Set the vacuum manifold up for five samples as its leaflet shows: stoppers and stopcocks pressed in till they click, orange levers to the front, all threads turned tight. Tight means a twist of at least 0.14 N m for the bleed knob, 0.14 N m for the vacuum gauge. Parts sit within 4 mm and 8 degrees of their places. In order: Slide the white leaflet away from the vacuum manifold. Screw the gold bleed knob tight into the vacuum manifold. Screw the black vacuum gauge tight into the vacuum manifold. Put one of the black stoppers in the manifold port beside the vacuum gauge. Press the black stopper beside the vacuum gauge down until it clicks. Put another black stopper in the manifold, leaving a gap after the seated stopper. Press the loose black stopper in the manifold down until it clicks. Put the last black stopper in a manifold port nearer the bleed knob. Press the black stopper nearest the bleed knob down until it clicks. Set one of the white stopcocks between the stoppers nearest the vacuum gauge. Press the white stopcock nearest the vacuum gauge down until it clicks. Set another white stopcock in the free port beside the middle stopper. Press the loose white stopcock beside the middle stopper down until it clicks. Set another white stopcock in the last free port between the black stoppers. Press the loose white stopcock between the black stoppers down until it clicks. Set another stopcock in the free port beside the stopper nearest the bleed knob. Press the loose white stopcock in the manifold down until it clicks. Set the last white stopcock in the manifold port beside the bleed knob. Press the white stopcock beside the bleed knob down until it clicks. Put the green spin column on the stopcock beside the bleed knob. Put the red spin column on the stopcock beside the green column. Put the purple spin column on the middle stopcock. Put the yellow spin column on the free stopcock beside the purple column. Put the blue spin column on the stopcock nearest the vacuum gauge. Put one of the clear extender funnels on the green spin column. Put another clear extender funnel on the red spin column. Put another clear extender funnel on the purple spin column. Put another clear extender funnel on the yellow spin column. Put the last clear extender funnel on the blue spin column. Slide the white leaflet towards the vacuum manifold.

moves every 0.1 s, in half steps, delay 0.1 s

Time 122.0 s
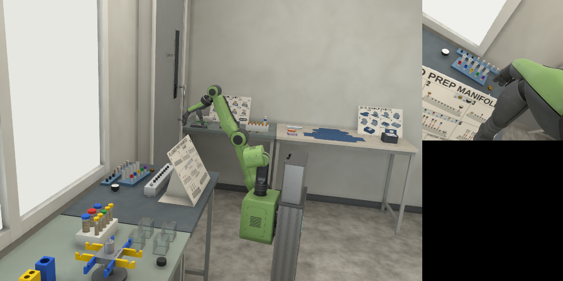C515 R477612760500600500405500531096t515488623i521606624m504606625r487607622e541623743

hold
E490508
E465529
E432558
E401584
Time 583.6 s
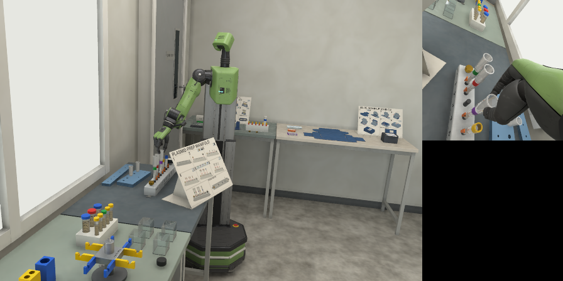C515 R434652760498600502441500419011t515529624i515565625m507545563r490543555e446626850

R502492499t500497500i500504500
R498482501500502500500t500492500i500508500m500499503r500499503
R484472505500510500500t500491500i500508500m500499506r500499505
R467468507499520498500i500507500m500500507r500499505
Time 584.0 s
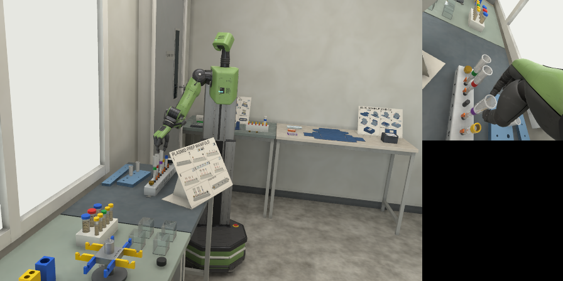C515 R433649760498600502438500421021t515522624i515572625m507544566r490542558e445625849

R450488513498528497500m500500506r500499505
R438514517496532498500m500500505r500499505
R433532520495534496500t500499501m500500504r500499504
R433540520495536496500r500499503
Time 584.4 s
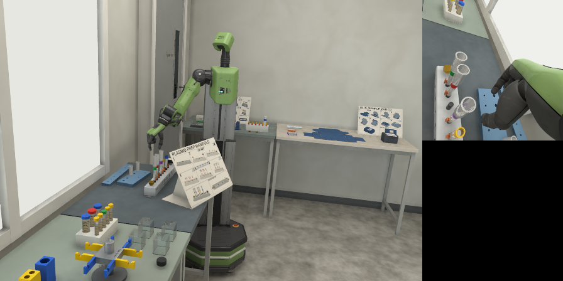C515 R421650763500600500422500437027t515518624i515576625m507544573r490541564e439623851

R435544519493536495500
R435548519493534495500
R430552522492534498500
R425554522492534498500
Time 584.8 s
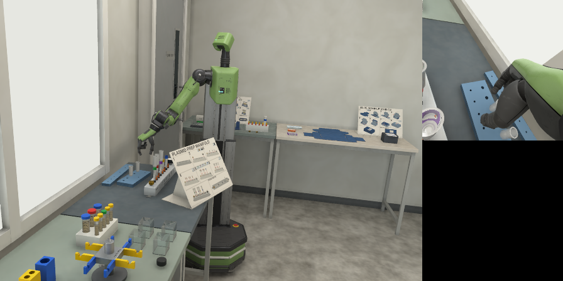C515 R407661767503600494408500460027t515518625i515576625m507544574r490540566e434622854

R425556522492530498500
R430554522495526499500
R442544520496518500500
R455530514498510501500
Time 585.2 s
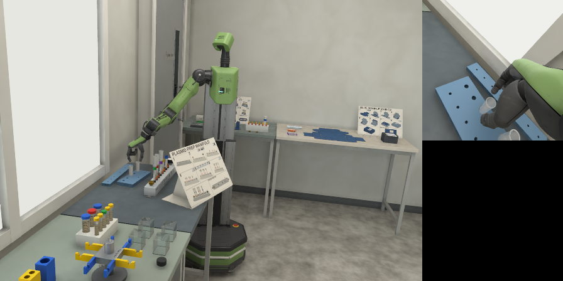C515 R392672771503599489402500478027t515518625i515576625m507544574r490540566e431621855

R475518510498506501500
hold
hold
hold
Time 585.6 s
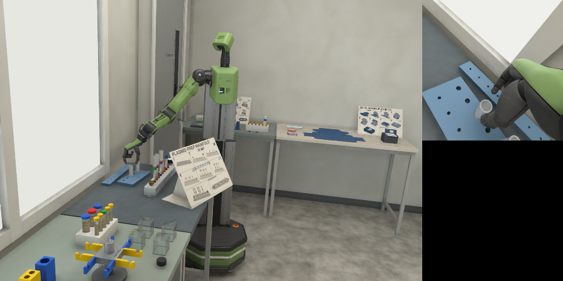C515 R389675772502599488402500481027t515518625i515576625m507544574r490540566e430620856

hold
R500518500500494500500t500505500i500496500
R502536499500488500500t500513500i500489500
R502538499500488500500i500489500
R502528499500492500500t500507500i500492500
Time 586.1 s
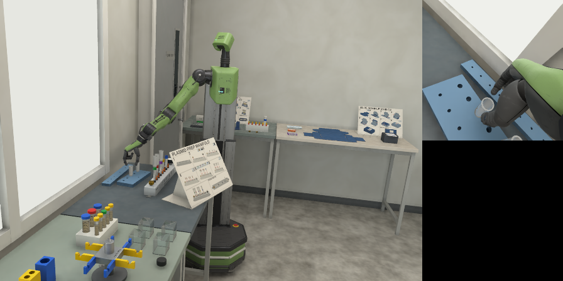C515 R389680772503599488403500475016t515525625i515569625m507544574r490540566e431621856

R500514500500496500500t500504499i500496499
R500504500t501508498i501492498m500500497r500500497
Rt501511496i502490497
Rt501510497m500500497
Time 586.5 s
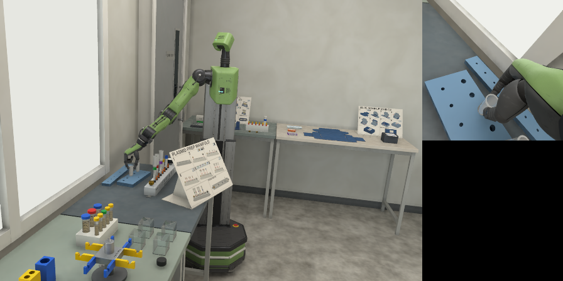C515 R389682772503599488404500473009t515530624i515565625m507544572r490540564e432621855

Rt500510497i501490497m500500497r500500497
Rm500500497
Rm500500497r500500497
R500496500t501510498m500500497r500501497
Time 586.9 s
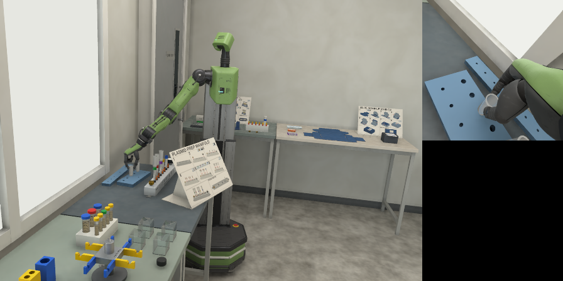C515 R389682772503599488404500473008t515531624i515564625m507544569r490540561e432621855

R500478500500506500500
R504460500500510500500m500500497r500501497
R524452498
R547454498500498500500m500500497r500501498
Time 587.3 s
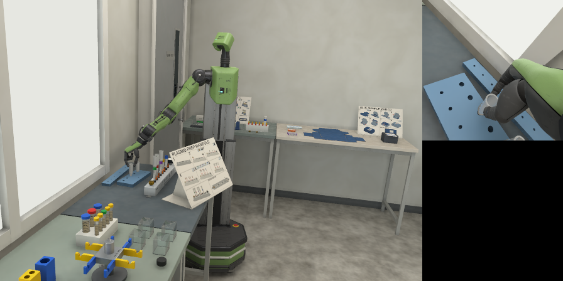C515 R390677772503599488403500477008t515531624i515564625m507544565r490542557e431621856

R569448495500490500500
R582440494502486499500
R588434493502482499500
R590434492500478500500
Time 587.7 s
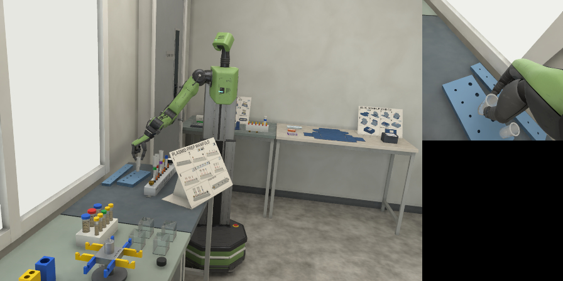C515 R404664771503599488405500470008t515531624i515564625m507544563r490542556e433624859

R592436491500474500500
R592438491502472499500
R586446490502470499500
R578458492500472500500
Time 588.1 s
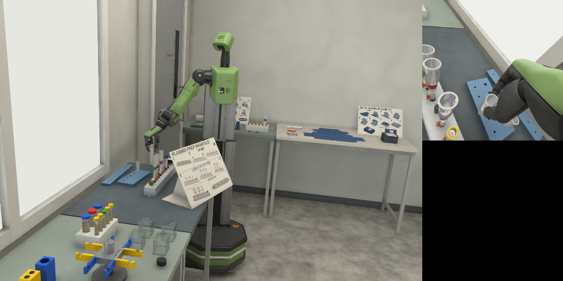C515 R423651770506599489412500452008t515531624i515564625m507544563r490542556e438626857

R563480494500476500500
R545498495500482500500
R523506496500490500500
R510504497500496500500
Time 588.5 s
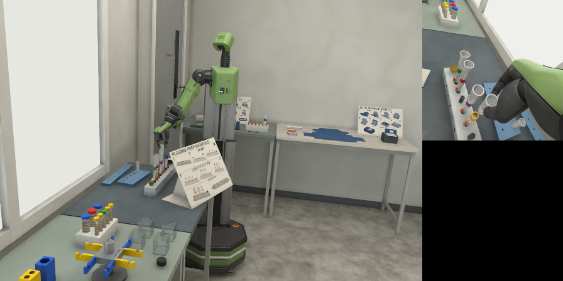C515 R435647769507599490421500438008t515531624i515564625m507544563r490542556e442628857

hold
R502500499
hold
R503500501500500500500
R504502502
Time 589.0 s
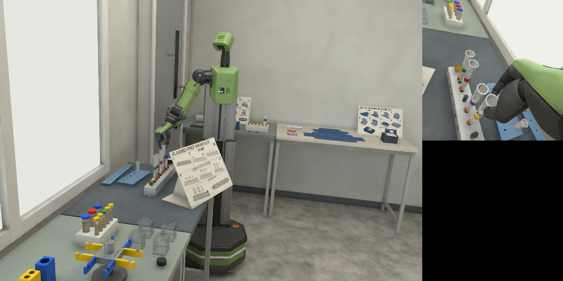C515 R436647768507599491422500438008t515531624i515564625m507544563r490542556e442629857

R504506502500498500500
R501508502
R501508502
R500510500
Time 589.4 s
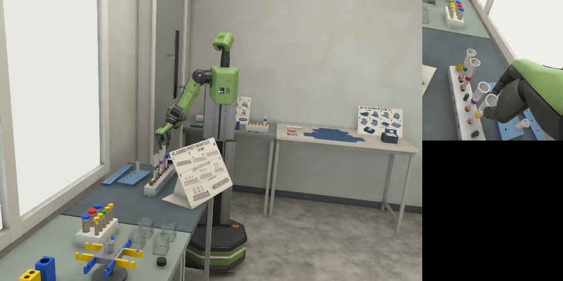C515 R436649769508599491422500437008t515531624i515564625m507544563r490542556e443629858

R500514500500498500500
R500516500
R500512500
hold
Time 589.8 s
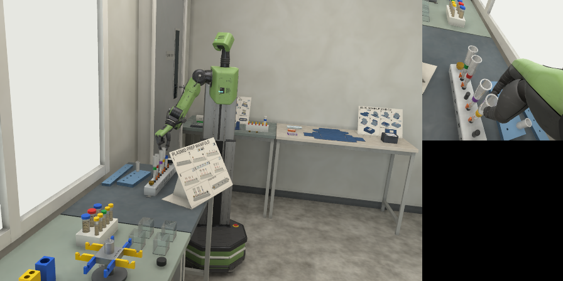C515 R436652769508599491423500436008t515531624i515564625m507544563r490542556e443630859

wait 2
Rt501505499i501495499
R500502500t500501500i500499500
Rt500499500i500502500
R500500500t500497500i500503500
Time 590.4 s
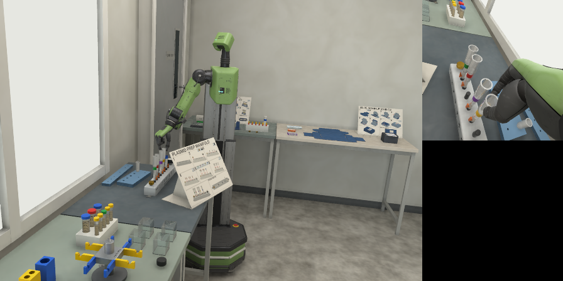C515 R436652769508599491423500436010t515530625i515565625m507544563r490542556e443630859

R502492499t500496500i500504500
R498488501500502500500t500491500i500508500m500500503r500499502
R481500511501508502500t500490500i500508500m500500506r500499505
R461518525501516502500m499500507r500498508
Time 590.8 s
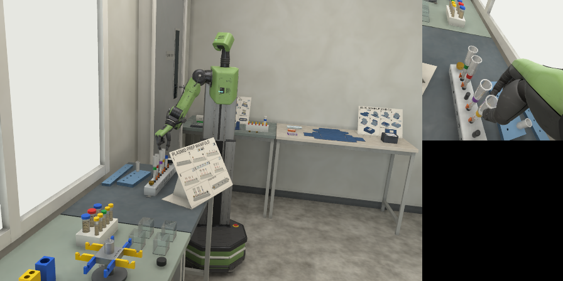C515 R435651769507599491422500437019t515523625i515572625m507544565r490542557e442629859

R442534536502520503500m499500506
R429542541504520507500m500500505r500499505
R424546541507518508500m500500504
R423546542508516509500
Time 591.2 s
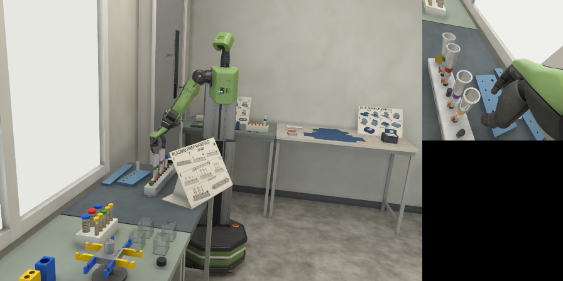C515 R422658776503600492414498449027t515518625i515576625m506544572r490540565e434628866

R424546544509514511500
R424544544508514509500
R427542542507514508500
R434536538506516506500
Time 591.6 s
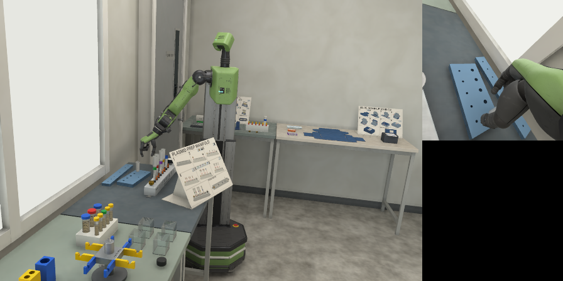C515 R406668786496600498409495458027t515518625i515576625m506544574r490540566e427625873

R446528531502518503500
R460522523501516502500
R477512513
hold
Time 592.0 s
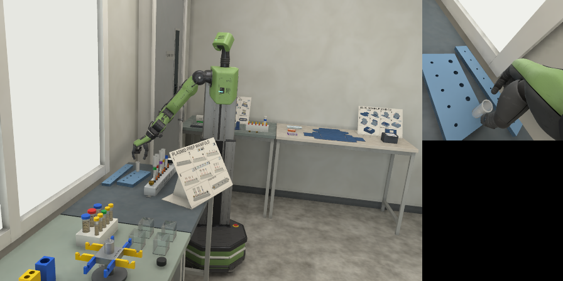C515 R396675792494600501405494469027t515518625i515576625m506544574r490540566e425624874

hold
hold
R500498500500502500500
R500502500500500500500t500505500i500497500
R500520500500490500500t500513500i500489500
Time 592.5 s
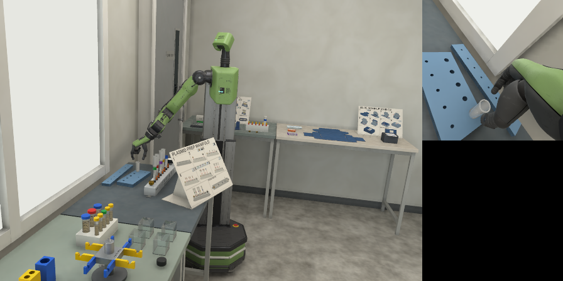C515 R395674792493600501405494469027t515518625i515576625m506544574r490540566e425624874

R501536502500482500500i500489500
R501536502500482500500t500507500i500489500
R501528502500488500500t500504499i500496499
R501516502500494500500t501508498i501493498m500500497r500501498
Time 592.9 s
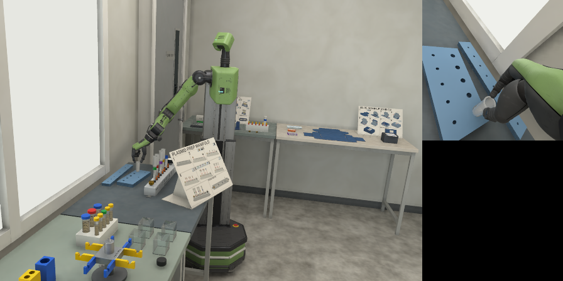C515 R395681792493600501409494459010t515529625i515565625m506544574r490540566e426625877

Rt501512496i501491497r500500497
Rm500500497
Rt501510497i502490497m500500497r500500497
Rm500500497r500500497
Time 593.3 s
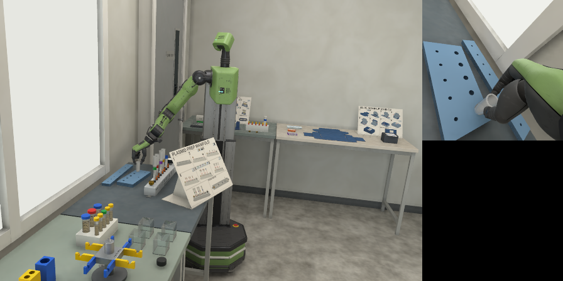C515 R395682792493600500410494458008t515531624i515564625m506544571r490540563e426625877

Rm500500497
Rm500500497r500501497
R502496499
R501478497500508500500m500500497r500501497
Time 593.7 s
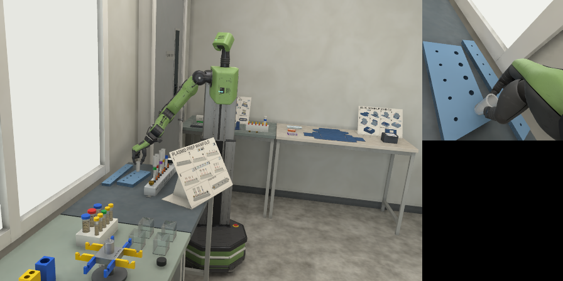C515 R395682792493600500410494458008t515531624i516564625m506544567r490541559e426625877

R503460498500516500500
R523452496500510500500m500500497r500501498
R544454496500496500500
R563448494500486500500
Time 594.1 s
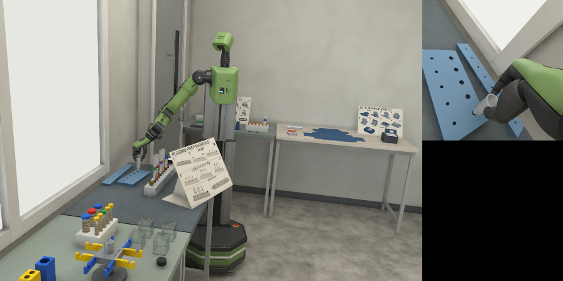C515 R398674791493600500407494463008t515531624i516564625m506544564r490542556e425624876

R576440491500480500500
R584434489500474500500
R585434488502472499500
R587434487502470499500
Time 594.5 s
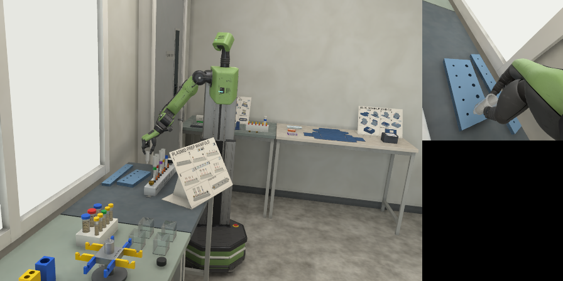C515 R414661790493600499414493449008t515531624i516564625m506544563r490542556e428626876

R587438487500468500500
R581446488500468500500
R572458489500470500500
R558482492502474499500
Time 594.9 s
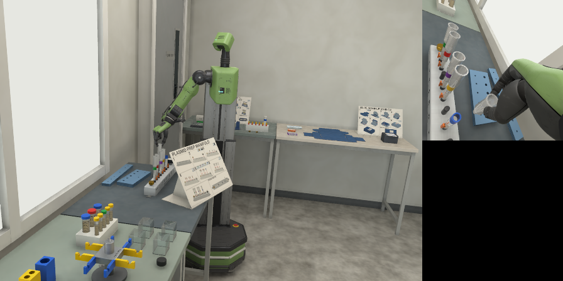C515 R431648787493600498428494431008t515531624i516564625m506544563r490542556e434630872

R543500494500478500500
R523506496500488500500
hold
hold
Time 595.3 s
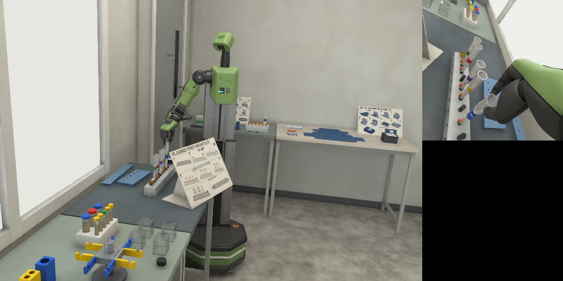C515 R439647786494600497438494422008t515531624i516564625m506544563r490542556e438632872

R502500499500500500500
R503500501
R502500503
R501502506
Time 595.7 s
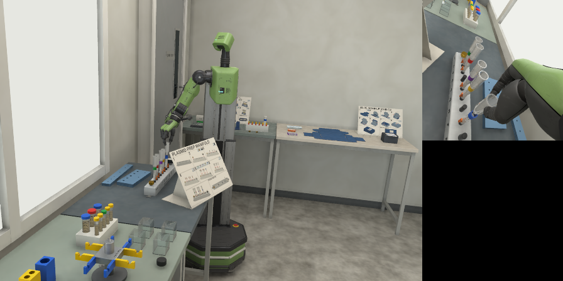C515 R439647786494600497438494422008t515531624i516564625m506544563r490542556e438632872

R500504504
R498506501
R500508500500500500500
R500512500500498500500
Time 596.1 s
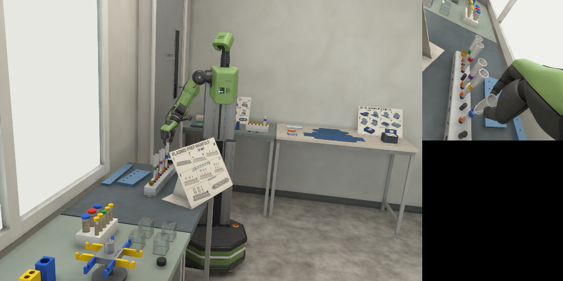C515 R439649787494600497438494422008t515531624i516564625m506544563r490542556e437632873

R500514500
R500516500500498500500
R502510499500498500500t502510498m500501499r500501500
R502504499
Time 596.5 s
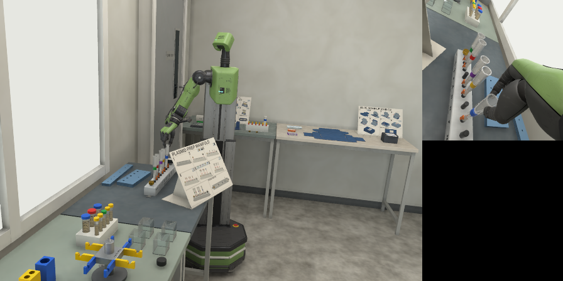C515 R439652787494600497439494421008t515531624i516564625m506544563r490542556e438632874

hold
hold
hold
hold
Rt501508498i500493498
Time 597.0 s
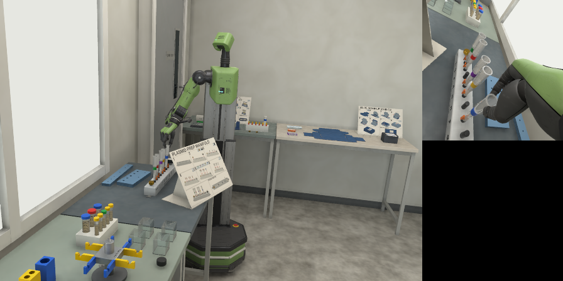C515 R439652787494600497440494421009t516531624i516564625m506545562r490543556e438632874

R500502500t500503499i500498499
Rt500499500i500501500
Rt500498500i501502500
R500492500t500497500i501503500
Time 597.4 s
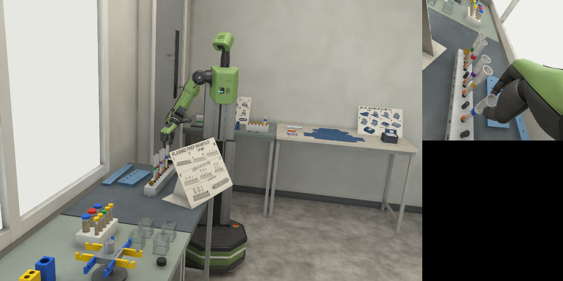C515 R439652787494600497440494421012t516529624i516566625m506545562r490543556e438632874

R501484502500502500500t500496500i500504500
R502478499500504500500t500486500i500512501m500499505r500498504
R504478502t500482500i499516501m500498507r500499505
R519476517503496501500m500499509r500499505
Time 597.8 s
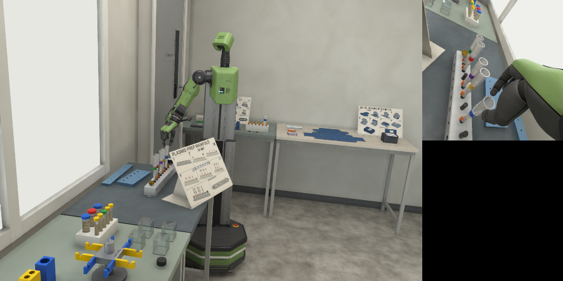C515 R440648787494600498438494422033t516514625i516581626m506543568r490542560e438632873

R534478531505490501500m500500506r500499505
R547484542511480503500m500500505r500499505
R551492544516474504500r500499504
R548498539519470505500
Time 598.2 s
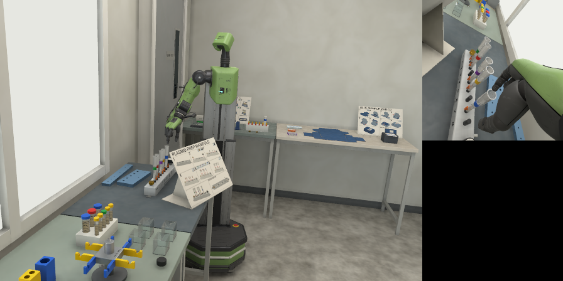C515 R448644795492600504449499414039t516509624i515584626m506543574r490541565e442634874

R542502533517470506500
R537506527516468507500
R530510524516468507500
R528514521514468508500
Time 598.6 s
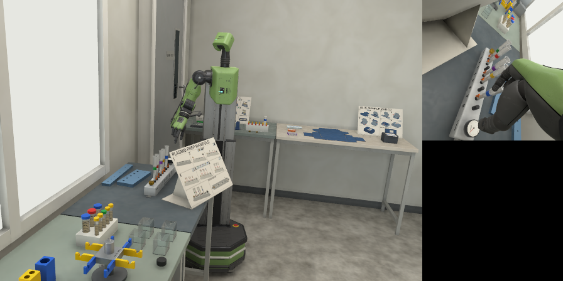C515 R455645802485598513470508405039t516509624i515584626m506543574r490540566e448637875

R527516519511468507500
R523520517511468507500
R521522516511468507500
R517524513509468508500
